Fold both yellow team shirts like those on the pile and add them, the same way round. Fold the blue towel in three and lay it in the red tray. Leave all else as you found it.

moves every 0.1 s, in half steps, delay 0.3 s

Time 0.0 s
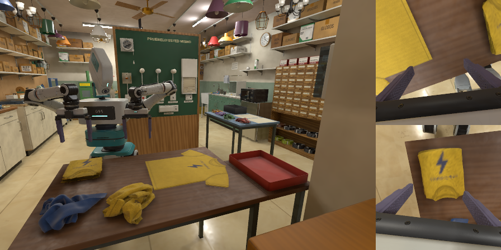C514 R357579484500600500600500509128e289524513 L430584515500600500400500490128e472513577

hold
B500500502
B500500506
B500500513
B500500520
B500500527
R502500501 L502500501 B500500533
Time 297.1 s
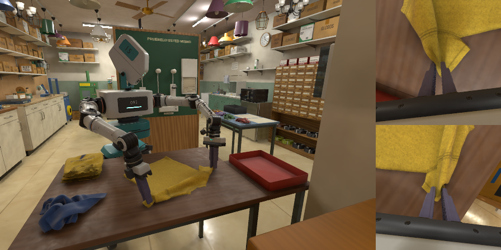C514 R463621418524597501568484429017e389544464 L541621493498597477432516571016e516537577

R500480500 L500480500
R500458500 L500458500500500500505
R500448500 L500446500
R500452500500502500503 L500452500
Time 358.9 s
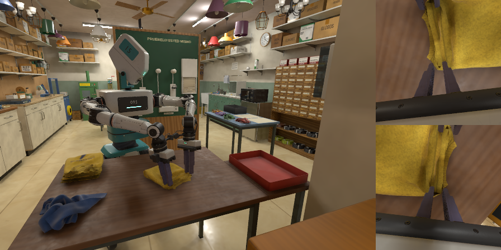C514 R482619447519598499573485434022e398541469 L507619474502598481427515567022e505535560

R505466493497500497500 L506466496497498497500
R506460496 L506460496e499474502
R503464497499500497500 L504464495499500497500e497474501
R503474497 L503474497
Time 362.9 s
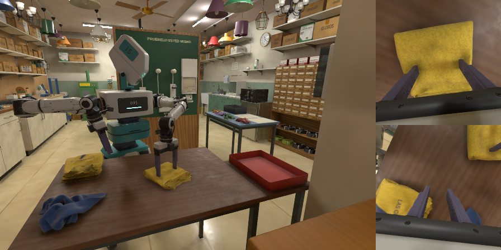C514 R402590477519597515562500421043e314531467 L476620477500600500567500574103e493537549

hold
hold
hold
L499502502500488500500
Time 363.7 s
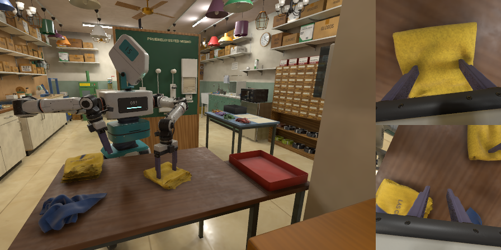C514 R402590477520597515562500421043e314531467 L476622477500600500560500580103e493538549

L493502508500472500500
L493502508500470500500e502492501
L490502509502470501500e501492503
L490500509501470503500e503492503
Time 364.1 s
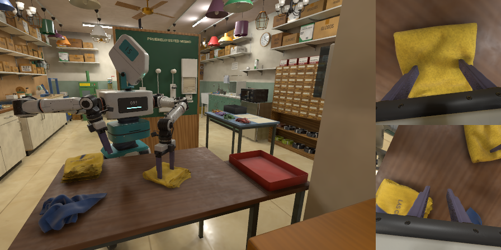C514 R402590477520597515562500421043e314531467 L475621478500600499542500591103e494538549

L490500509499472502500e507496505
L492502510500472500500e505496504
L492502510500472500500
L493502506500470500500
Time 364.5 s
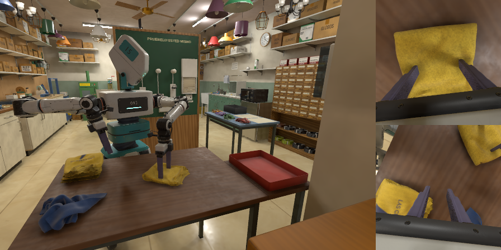C514 R402590477520597515562500421043e314532467 L473621480500600500521501598103e495536550

L494500504500470500500
L494502504502472501500
L497502503502474501500
L499502502500482500500
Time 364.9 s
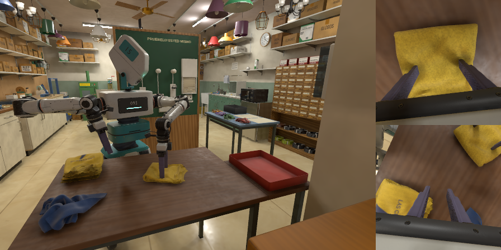C514 R402590477519597515562500421043e314532467 L471622481500600499501501600103e495535551

hold
hold
hold
L500502500500486500500
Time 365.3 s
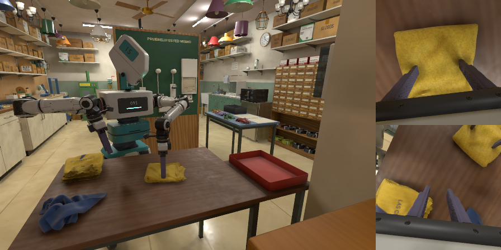C514 R402590477520597515562500421043e314532467 L471622482500600500485500599103e495535551

L497502501500472500500
L497500503500466500500e500494500
L496500505500466500500
L494502504500466500500
L493502506500466500500
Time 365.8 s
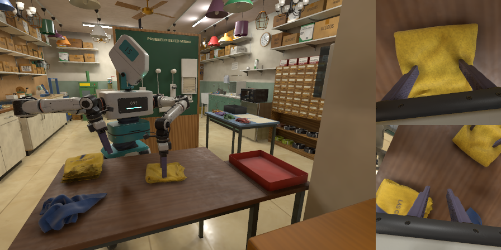C514 R402590477520597515562500421043e314531467 L471622482500600500472500596103e495535551

L493500508499466502500e503490503
L493502508499466502500
L492502510500466500500
L490500509500468500500
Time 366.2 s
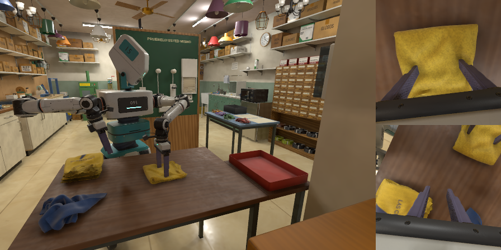C514 R402590477519597515562500421043e314531467 L469622483500600500452500587103e496534551

L490502509502468501500
L490502509502466501500
L488502510500466500500
L490500509500466500500e499486502
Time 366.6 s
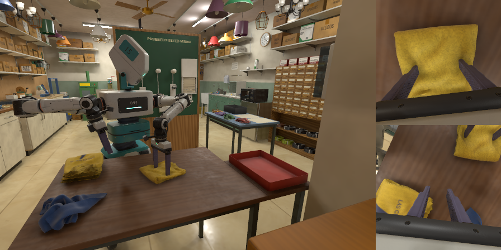C514 R402590477520597515562500421043e314532467 L468621485500600499429500570103e496532552

L492502510500466500500
L491502507500466500500
L491502507500466500500
L491500507500466500500
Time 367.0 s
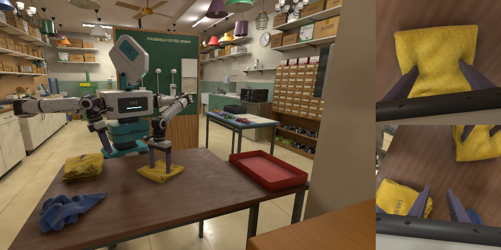C514 R402590477520597515562500421043e314531467 L465621488500600500413500550103e496530552

L493500508500466500500
L492502510501468503500
L492502510501468503500e501492503
L490502509500466500500e497486501
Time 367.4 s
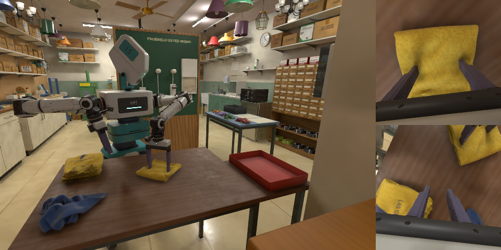C514 R402590477519597515562500421043e314531467 L464621489500600500404501529103e496529552

L488502508500466500500
L490500509500466500500
L492502510500466500500
L490502509500466500500
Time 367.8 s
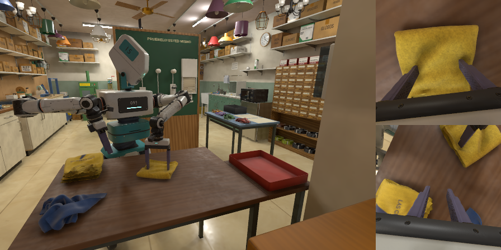C514 R402590477520597515562500421043e314532467 L462622491500600500400500501103e496527552

L491502507502466501500
L493502508502468501500
L493502506500466500500e497490501
L494500504500466500500e496486500
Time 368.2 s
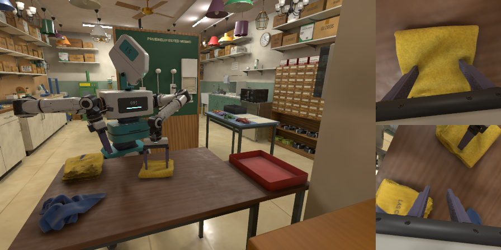C514 R402590477519597515562500421043e314531467 L460622493500600500403500475103e496526552

L497500503500466500500
L499502502500468500500
L500502500499480502500
hold
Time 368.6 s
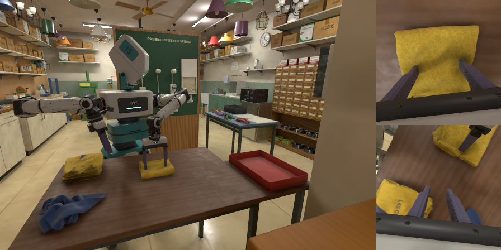C514 R402590477519597515562500421043e314532467 L458621494500600500411500454103e495524552

L500502500500500500500
hold
hold
hold
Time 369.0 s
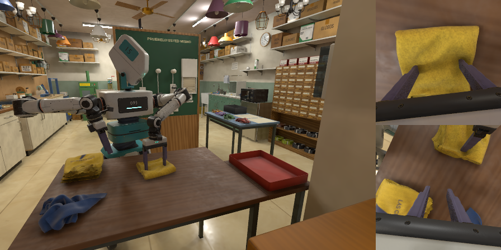C514 R402590477520597515562500421043e314532467 L458622494500600500419499441103e495524553

hold
L500492500
L499482502
L501470503
L503462503
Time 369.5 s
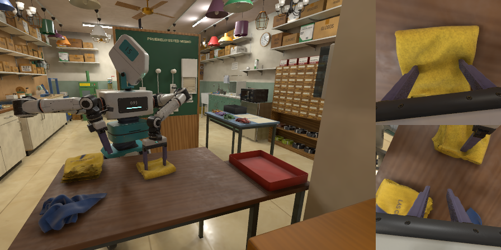C514 R402590477519597515562500421043e314532467 L458621495500600500419500442103e495523553

L503464503
L503470503500502500496
R501502503498502499500 L502480505500514500500
R505502504497504501503 L502488507498528499492e504488508
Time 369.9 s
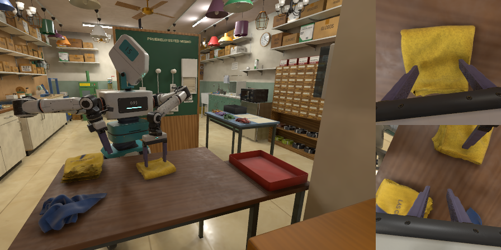C514 R402590477520597515562500421043e314532467 L459614495500600499419500441103e496520555

R508504507497504501500 L502492511497534497500
R511506511497502501500 L505492515497534497497
R515510516496502500500 L506494517496534499500
R520510520496504500500 L506494519496534499496
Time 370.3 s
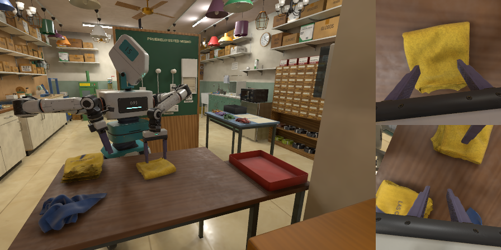C514 R403590478519597513560499420043e315531467 L459611497501600498410500456095e497517557

R521512523 L504494523497532497500
R523512524497502501500 L505494526497532497496
R526514527496502500500e535484485 L507494528496534499500
R527516529496504500503 L507494528496534499497
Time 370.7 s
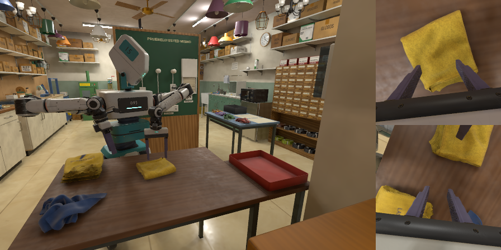C514 R407593482519598510558497419046e319530464 L460609501502600495402501480088e501516561

R529516530 L506494530499534497500e514488525
R529516530498502499504 L506494530499534497496
R531516531496504499500 L505496532497534497500
R530516533496504500500 L505496532496534499497
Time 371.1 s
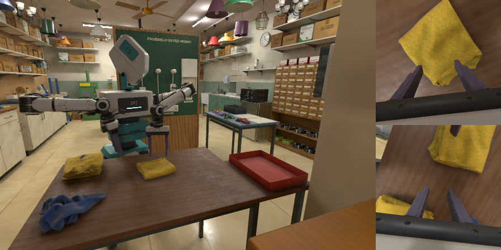C514 R412596487518598507557495418048e326528462 L461608507502600492400502503081e505515566

R530516533 L505496532496534499500
R531516531498502499500 L506498530499532497496
R529516530497504501503 L504498529499532497500
R527516529497504501500 L505496527497534497496
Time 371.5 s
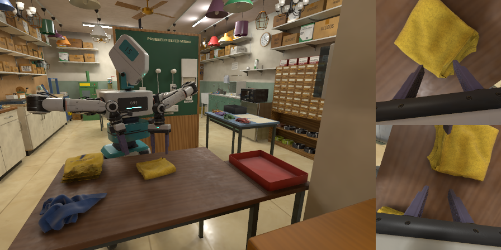C514 R419600495518598504555493417050e340526458 L463607514501599489405504532074e510514574

R528514528496502499500e556490500 L505496526496534499500e512496530
R524512526496502499500 L504498525496534499497
R521510523496504500500 L504498523497534497500
R521510518 L503500520499532497496
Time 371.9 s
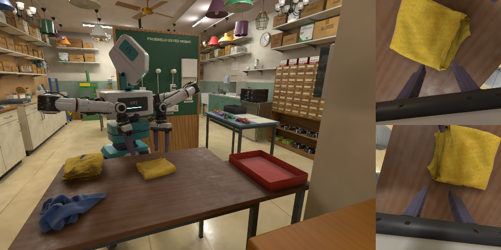C514 R426603501518598501553491416053e353524457 L464606520499599486416507555066e513514580

R518510515498502499503 L503500516499532497500
R512508513498502499500 L500500513496534499497
R507504509496502500500 L499498508496534499500
R504502506496504500500 L500498506497532497500
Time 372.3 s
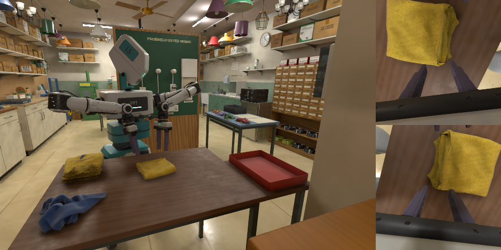C514 R430605506518598498551489415053e363524458 L464606525498599485433510574059e516514586

L501500503499520497500
L500500500500506500500
hold
R502500501
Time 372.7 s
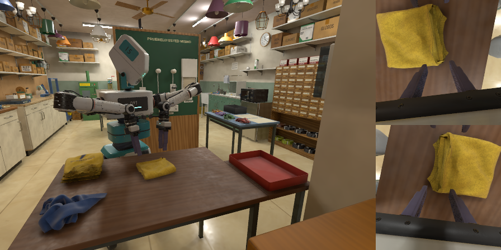C514 R431606507517598495549487414056e367523459 L464606526496598483451513586056e517516589

R502502501 L500502500
R500506500 L501508498
R498514499502500501504 L501514496
R498524499 L501524496e498506489
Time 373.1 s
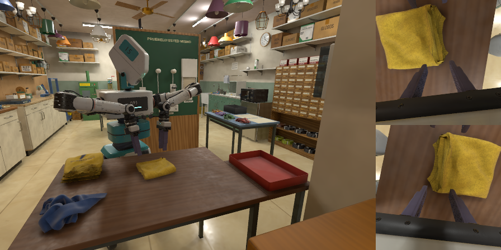C514 R431606507517598495549487414056e367523459 L464606526495598483451512586056e517516589

R499532497502500501505 L502532494e499510487
R501538498 L503536493e499516485
R500538500 L502538494502500501500
R500534500 L500534494
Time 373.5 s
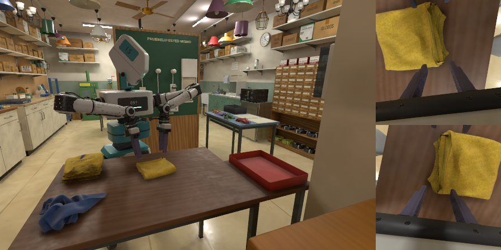C514 R431611507517599497549489414061e368526458 L465611525495598483451512586056e517518587

R498528499 L500528496
R498522499501500503503 L501522498
R500516500 L500518500
R502514501500500500500 L500514500
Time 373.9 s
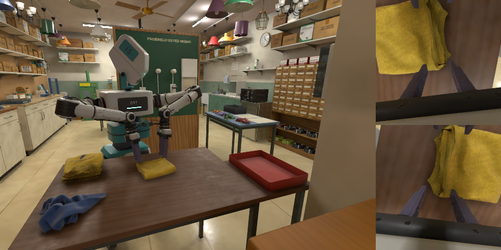C514 R431618507517599497549489414061e369531458 L465618524495599484451511586056e517522583

R500514500 L500512500
R500512500 L500510500
R500510500 L500510500
R500506500 L500508500
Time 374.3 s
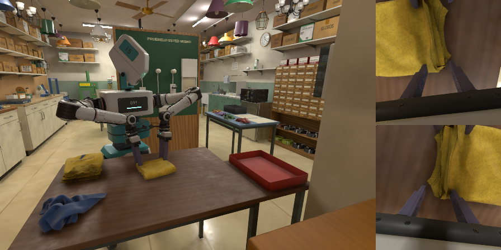C514 R431622507516599497549490414064e370533458 L465621524495599484451511586056e517524582

R500504500
L500502500
hold
hold
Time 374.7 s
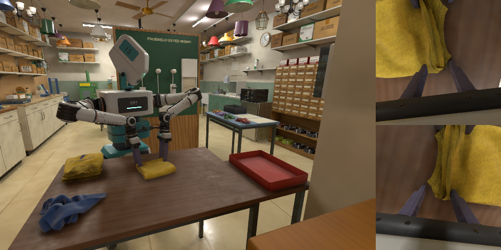C514 R431623507516599497549489414064e370534458 L465623524495599484451512586056e517525582

hold
R501502498498500499493 L503500499498500499495
R502502494496500499487 L504500495498500499489
R505502493 L504500495498500499500
R505502491497500497481 L502502494496500499491
R506502489495500496500 L502502494
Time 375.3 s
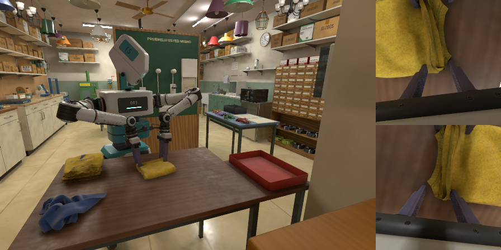C514 R431623507517599496549488414065e370534458 L465623523496598483451513586048e517525582

R501502496496500499490 L502500494496500499490
R502502494496500499490 L502498494497500497490
R502502494496500499496 L504500495
R502502494496500499500 L504500495496500499500
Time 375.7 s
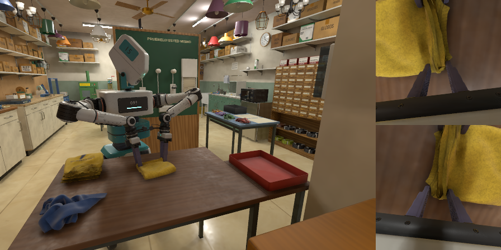C514 R432623505518598493549485414036e371534458 L466623522496598480451515586029e517525582

R503502493496500499490 L504500495496500499493
R505502491495500496490 L502500494496500499500
R505502491495500496490e504494501 L502500494496500499497
R502500494496500499493 L501500496496500499500
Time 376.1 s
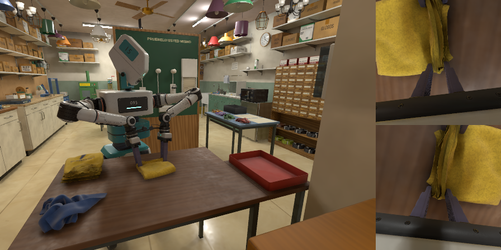C514 R432623505519598492549483414036e371534458 L466623521498598479451518585022e517525582

R504500491496500499490 L503500497497500497494
R505502493496500499495 L504500495497500497500e496492494
R503502493496500499493 L502500494496500499497
R502500494 L502500494
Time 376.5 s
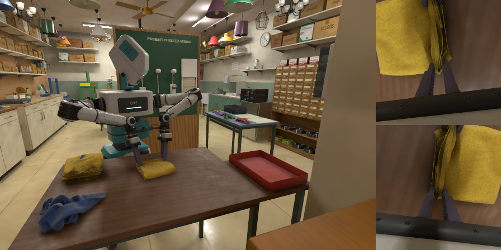C514 R433623503521597488548479415017e371533458 L467623520499597476451521585014e517525583

R502502494500500500497 L503502497500500500496
R502502494
R501502496500500500497 L501500496500500500497
R501502496 L502500494
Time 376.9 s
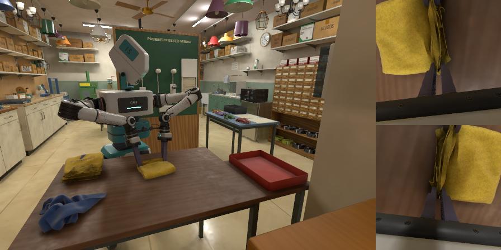C514 R434623502522597487548477415008e372533458 L467623519500597474452523585008e517524582

R501504496
R502504494 L501502496
R502502494 L503500497
hold
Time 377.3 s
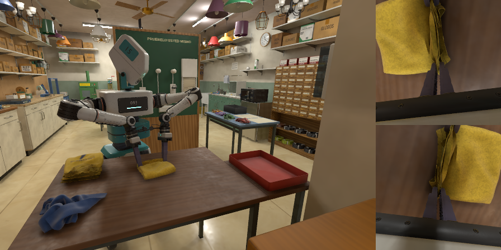C514 R434623502523597487548477415007e371533458 L468622519500597474452523585007e517524582

hold
hold
L500500500
hold
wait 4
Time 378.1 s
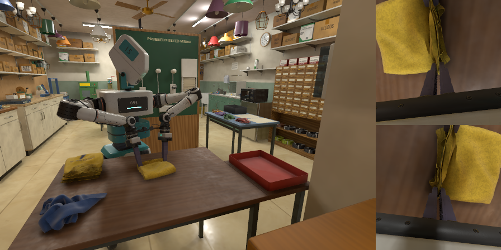C514 R435622501523597487548477415007e371533458 L468622518500597474452523585007e517524582

L499502497
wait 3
R501496498501500503500 L502496501502500501500
R501492498503500503500 L501492498504500501500
R501484496503500503500 L502484494504500501500
R503476493504500501500 L502476494504500501500
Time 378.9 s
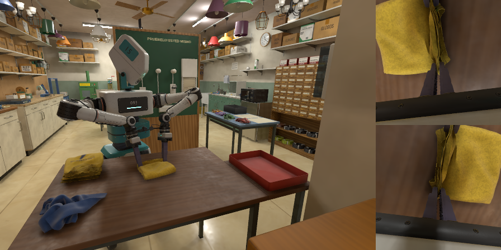C514 R434622501522597487548478415007e371532458 L468622518500597474452522585007e517524582

R505468491504502501500 L504468495504500501500
R505464491504502501500 L505464493504502501500
R505462491503500503500 L505462491504502501500
R505462491503500503500 L505462491504500501500
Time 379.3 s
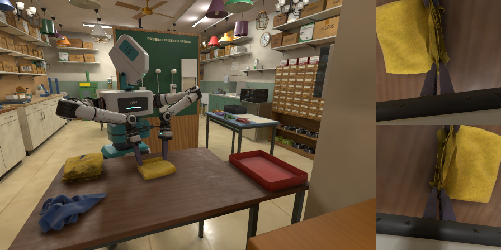C514 R435618500520597490548481415007e368529458 L468618517499597477451519585007e516521583

R505462491504500501500 L503462493503500503500
R505464491504500501500 L505464493503500503500
R505468493503500503500 L505468493506502502500e495482502
R504472495503502503500e495482502 L504474495
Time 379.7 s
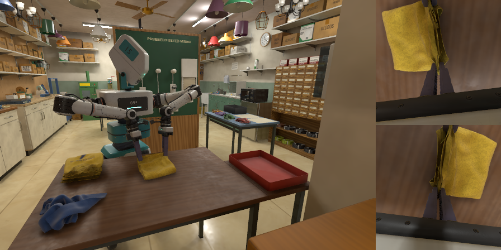C514 R436610498519598492548484414007e366525458 L469610516497598480452516586007e516518584

R501480496506502502500e493488502 L501480496504500501500
R501488498504500501500e496494500 L501486498503500503500
R501496498e498500499
R502498501e500498500
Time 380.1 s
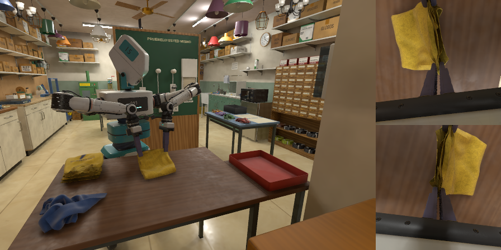C514 R437603497517598495548488413007e364522458 L470603515495598483452513587007e515515584

hold
R500500500502500501500
hold
hold
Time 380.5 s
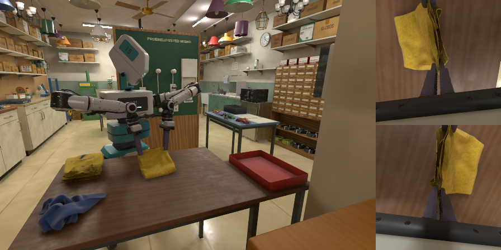C514 R437602496516599497548489413007e364522458 L470602514494599484452511587007e515515584

R501496498 L501496498502500501500
R502490494502500501500 L502490494504498501500
R504482489503498503500 L502482490506498502500
R506474483505498504500 L504474484506500502500
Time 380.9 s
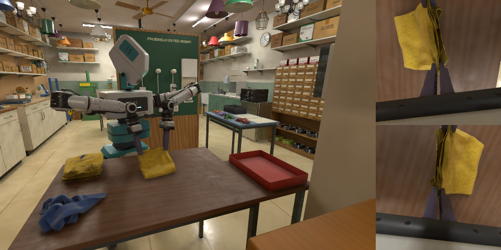C514 R437602496516599497548490413007e364522458 L470602514494599484452511587007e515515584

R507468481505498504500 L507466481504498501500
R508462478504498501500 L507462481504498501500
R508458478504498501500 L506458479503498503500
R508456478504498501500 L506456479503498503500
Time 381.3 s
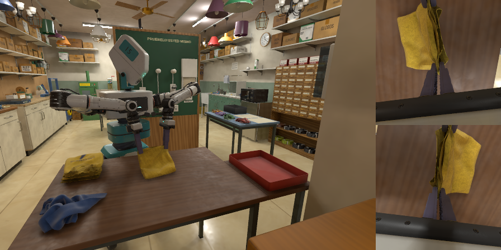C514 R438597494514599500549493413007e363521458 L471597512493599488451507587007e514514582

R508456479503498503500 L507454481504498501500
R507456481503500503500 L506456483506500502500e485480488
R506458485503500503500 L502458488506500502500
R504462491504498501500 L501462492504498501500
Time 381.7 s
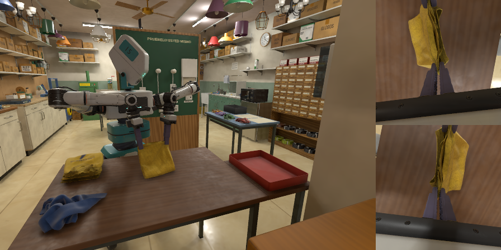C514 R440588489513599504550497414007e362519459 L472588507491599490450504586007e512512580

R500464496502494501500 L497464497502494501500
R495466496500492500500e494482504 L494466500500490500500
R489466496500490500500 L487466501500490500500
R485466494500490500500 L480466501500490500500
